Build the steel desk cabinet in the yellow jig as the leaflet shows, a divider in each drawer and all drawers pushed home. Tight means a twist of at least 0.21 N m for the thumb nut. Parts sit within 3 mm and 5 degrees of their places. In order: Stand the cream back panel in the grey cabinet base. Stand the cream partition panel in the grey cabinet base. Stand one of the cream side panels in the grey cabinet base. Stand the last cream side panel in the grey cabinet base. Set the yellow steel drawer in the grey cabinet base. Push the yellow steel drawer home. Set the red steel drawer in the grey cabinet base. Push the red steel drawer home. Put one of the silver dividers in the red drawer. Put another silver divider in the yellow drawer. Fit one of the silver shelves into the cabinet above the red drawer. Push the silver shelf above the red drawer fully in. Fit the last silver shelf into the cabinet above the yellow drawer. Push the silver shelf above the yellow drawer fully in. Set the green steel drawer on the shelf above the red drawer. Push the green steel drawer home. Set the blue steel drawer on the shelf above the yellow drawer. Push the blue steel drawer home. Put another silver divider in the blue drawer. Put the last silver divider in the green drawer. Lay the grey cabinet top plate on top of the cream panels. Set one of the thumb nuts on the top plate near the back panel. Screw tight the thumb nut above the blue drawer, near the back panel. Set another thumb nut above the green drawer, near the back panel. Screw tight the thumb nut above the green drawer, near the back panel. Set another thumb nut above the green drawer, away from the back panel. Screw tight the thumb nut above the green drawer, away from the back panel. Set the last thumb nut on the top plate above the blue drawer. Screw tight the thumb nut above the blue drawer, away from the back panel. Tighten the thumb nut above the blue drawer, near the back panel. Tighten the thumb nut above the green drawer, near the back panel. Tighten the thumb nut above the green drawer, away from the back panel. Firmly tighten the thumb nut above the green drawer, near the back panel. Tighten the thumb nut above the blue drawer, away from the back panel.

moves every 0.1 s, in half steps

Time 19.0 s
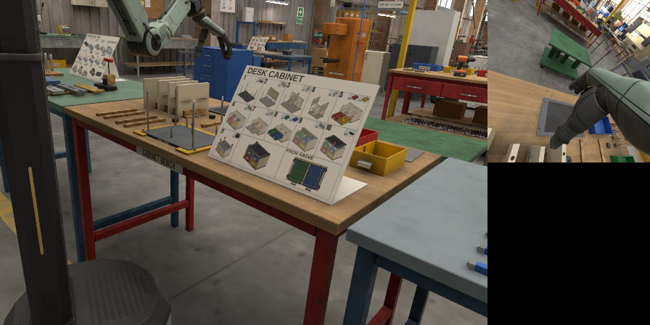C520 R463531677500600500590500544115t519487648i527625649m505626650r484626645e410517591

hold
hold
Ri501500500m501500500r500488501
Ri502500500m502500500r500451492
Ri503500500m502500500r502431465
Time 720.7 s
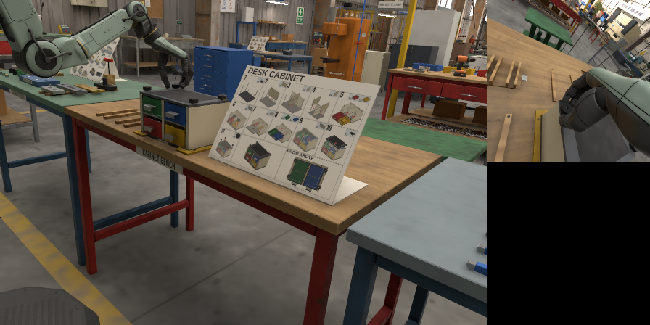C520 R438551585505600502595495530030t519529649i531577650m508578650r486548580e358528508

Ri500497500m500494500
Ri500500499m500494500
Rt501511498i499494498m500495498r500500499
Rt502526493i498487496m499489494r500500497
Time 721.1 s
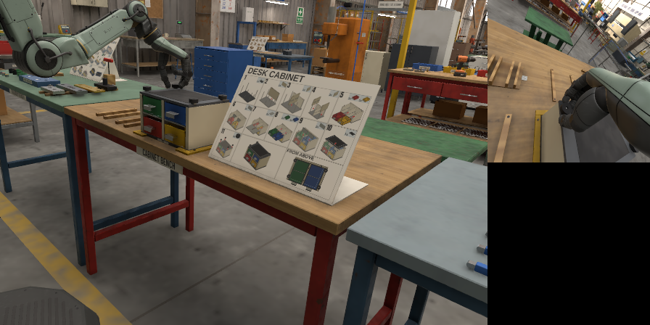C520 R439551585505600502595494530024t519531648i531575650m508573651r486548580e358528508

Rt504538486i497480493m499483491r500500496
Rt504536486i497480493m499482491r500500496
Rt505536485i497479492m499481491r500500497
Rr500500497
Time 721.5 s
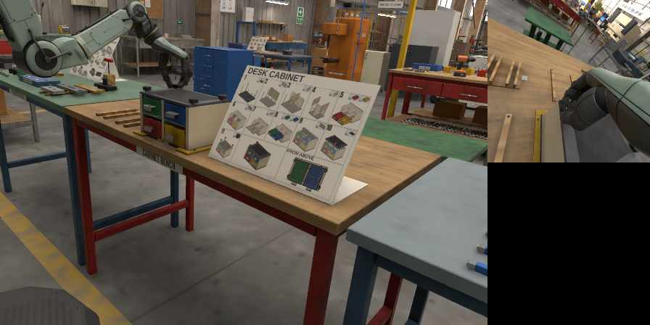C520 R438551585505600502595495530017t519536648i531573650m508572649r487548575e358528508

Ri496479492r500501497
Rr500501497
Rr500501497
R498500500498504500500
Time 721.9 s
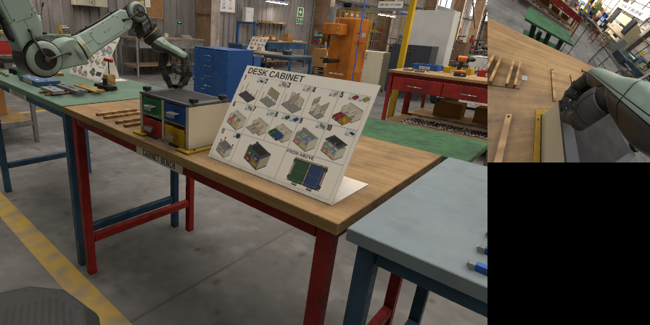C520 R438551585505600502595495530017t520537647i532573650m507572649r486550571e358528508

R498500500498524500500i495478491r500501497
R498500502500546500500
R500500500500550500500
R500500500500544500500r500501499
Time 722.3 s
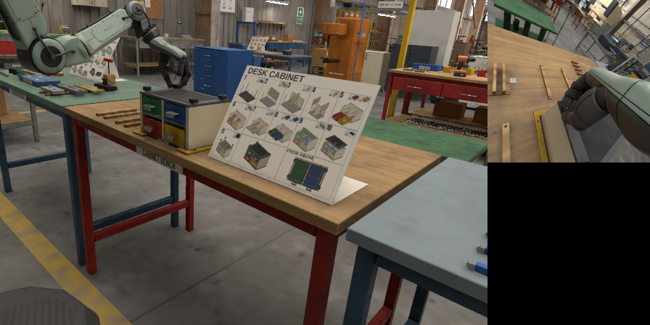C520 R438551585505600501600495503016t515537647i530572650m507572650r486551568e359526513

R500498498500534500500
R500498498498524500500t512535486
R500500498498514500500
hold
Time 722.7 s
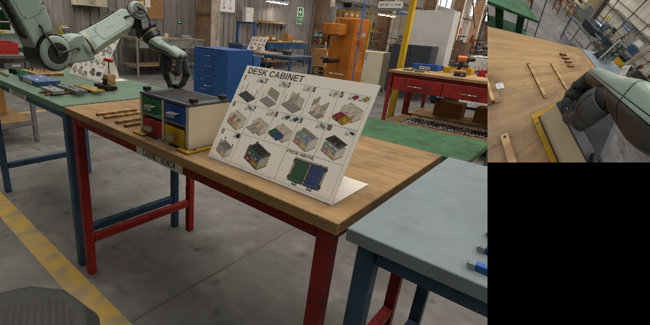C520 R438551585506600499599494485016t513537647i530572650m507573650r486551567e360524518

hold
Rt514535485
hold
hold
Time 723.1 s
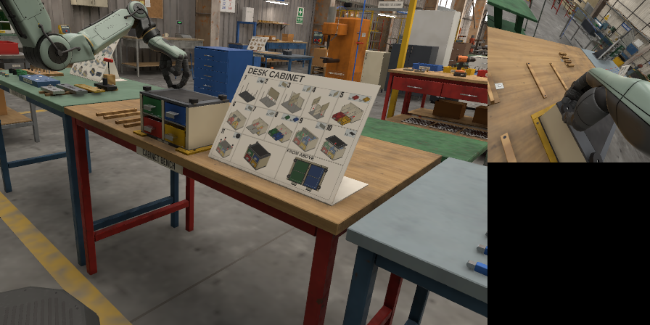C520 R438551585506600499599494484016t514537647i530572650m507572650r486551567e360524518

R499498496t507519494i498489496m500490495
Rt499500500i500499500m500499500
Rt499500500i500501500m500501500
Rt500499500
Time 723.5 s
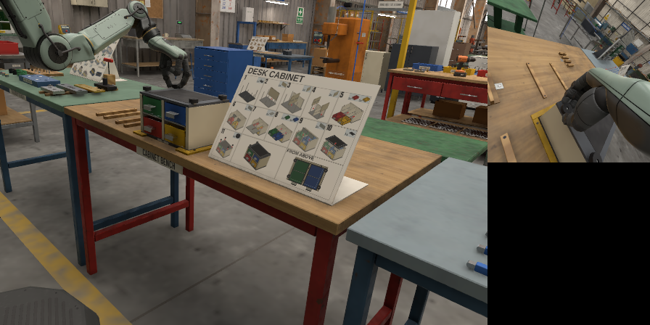C520 R438551585506600499599494484021t513535647i531574650m507575650r486551567e360524518

Ri499501500
R500498498m500500499
Rt501496499i499504499m500505499r500500501
R500498500t503492500i500509499m500511499r500498506
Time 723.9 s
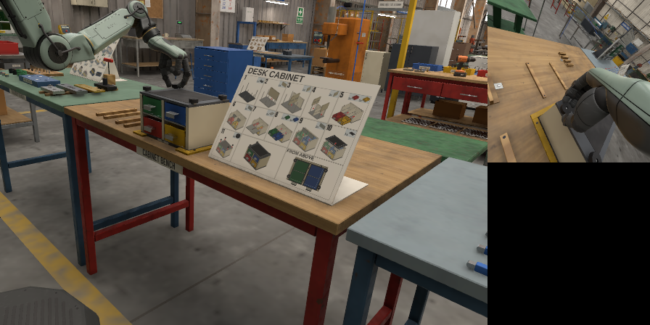C520 R438551585505600499599494484026t514532647i530577650m507578649r486551568e360524518

R500494500t504490501i500514499m501512500r500497508
R500492500t504493501i500509500r500498508
R500494500t503497501r500499506
R500494500r500500504
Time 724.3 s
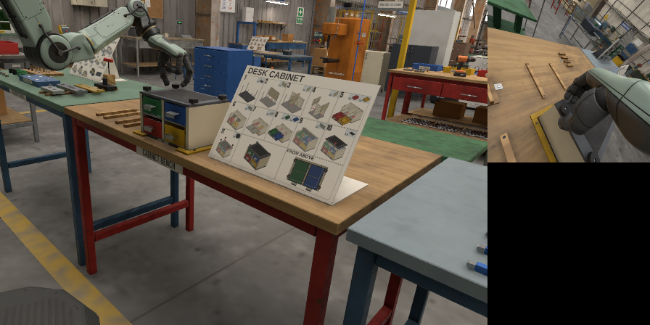C520 R438549585505600499599495484045t519524648i530588649m508588650r487548578e360524518

hold
hold
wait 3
R500502500500484500500t500503500i501498500m500497500
R500504498500466500500t500504500i501497500m500496500
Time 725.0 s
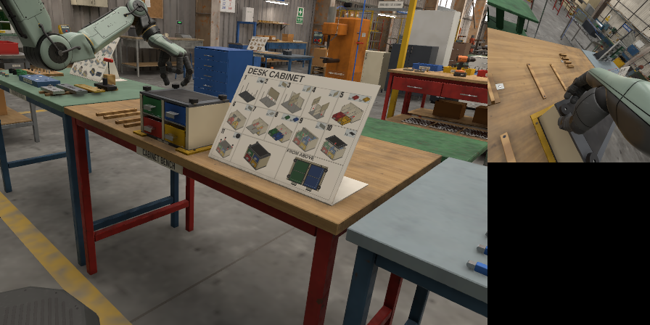C520 R438549585505600499599494489044t519525648i530588649m508587650r486549579e360525517

R500506498500460500500i500497500
R500506498502458500500i499500500m500499500
R502506498500460500500t501510499i499496500m500496499r500500498
R500506500500464500500t500501500i500499500m500498500r500500501
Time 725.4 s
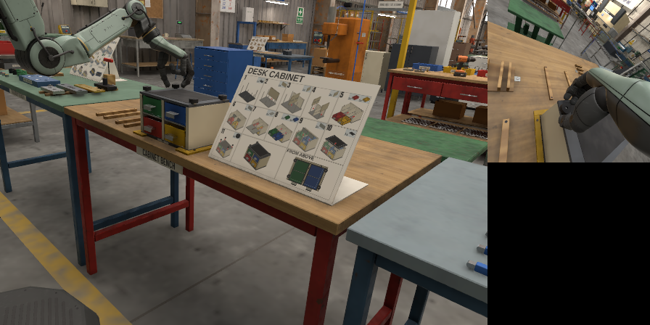C520 R438550585505600501598495517038t519528648i530586649m508584649r486549579e358527510

R500504500502478500500t500502501i501497501m500496501r500500501
Rt499501501i501497501m500497501
Rt500504500i500496500m500495500
Rt500505500i500494500m500494500
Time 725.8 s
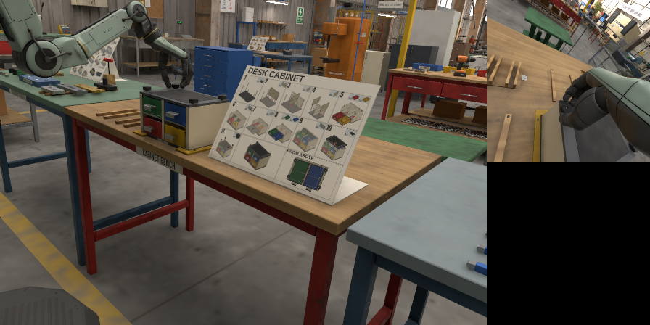C520 R438551585505600502595494530027t519533649i531581650m508578650r486549580e358528508

Rt500505500i500494500m500495500
Rt500499500i500494500m500495500
Ri500494500m500500499
Rt501511497i499495498m500495498r500500499
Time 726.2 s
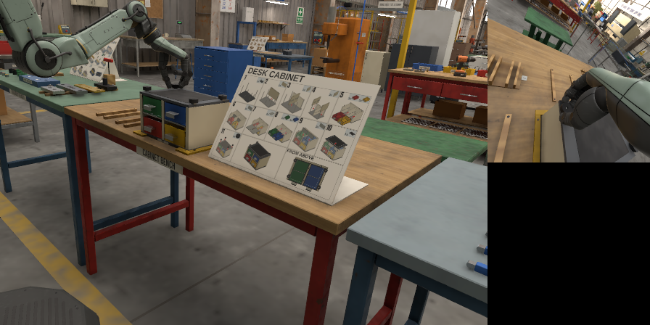C520 R438551585506600502595494529022t519533649i531575651m508574650r486549580e358528508

Rt503528491i498489496m499489495r500500497
Rt504538485i497484493m499484492r500500496
R500500500500498500500t503530489i498486495m499487494r500500496
Rt503530489r500500497
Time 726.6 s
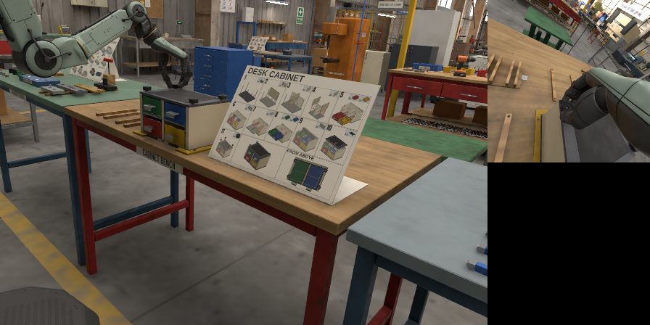C520 R438551585505600502595494530018t520537648i531574650m508573649r486549576e358528508

Rt503532488i497484494m500486494r500500497
Rt503536486i496483494m500484493r500501497
Rt504539483i496481493m499482492r500501497
Rt504540482i497480492r500501497
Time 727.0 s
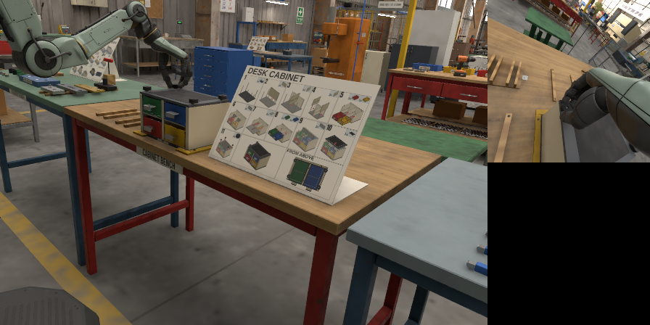C520 R438551585505600502595494530017t520537648i530574650m508573649r486549572e358528508

R502500500500504500500r500501497
R502500500500526500500r500501497
R502500502500546500500
R502500502500550500500
